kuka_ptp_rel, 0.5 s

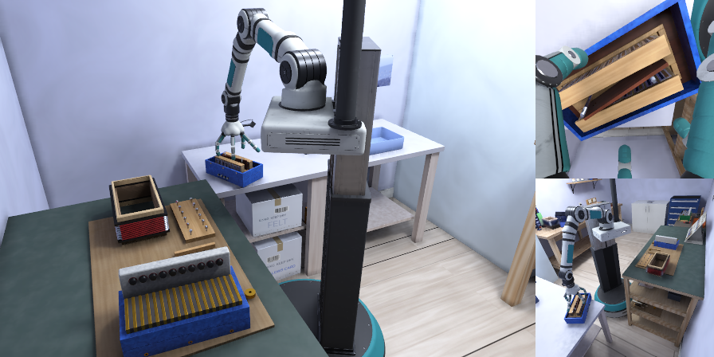R joints 57 66 82 0 32 -120, 381 -486 796, 0 1 -100, 45 89 0, 129, tips 0 -72 147, 113 -37 129, 43 59 147, -43 59 147, -113 -37 129. Torso joints 800. Base. Camera 36 1231 1510, 10 -89 -44, -99 -10 -1

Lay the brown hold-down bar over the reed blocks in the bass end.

PTP_REL {A1 0.37, A2 1.26, A3 -0.86, A4 0.03, A5 -0.38, A6 -1.02}
GRIP(96.6)
SET_thumb({thumb_x 0.0, thumb_y 11.0, thumb_z 0.1})
SET_middle({middle_x -10.0, middle_y -13.0, middle_z -0.1})
SET_ring({ring_x 9.3, ring_y -12.6, ring_z -0.1})
